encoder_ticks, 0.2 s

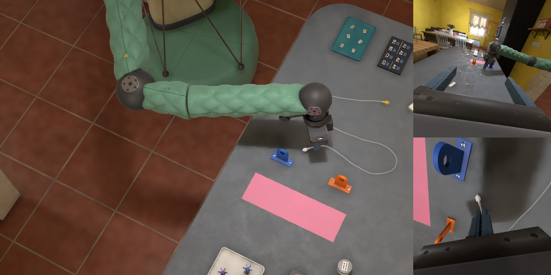R joints 80 19 -75 81 -111 94 -13, 916 26 32, 20 1 -98, -93 31 -18, 2. L joints 8 66 12 117 125 -44 137, 693 440 231, 59 -81 -7, -81 -59 0, 110. Torso joints 489. Camera 1605 -521 1826, -42 14 -90, 41 91 -6
2961,2268,1199,2974,787,3113,1896,2,2137,2795,2180,3375,3466,1547,3606,110,489

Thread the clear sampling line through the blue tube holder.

2957,2303,1193,3040,740,3052,1850,4,2137,2795,2180,3374,3466,1547,3606,110,489
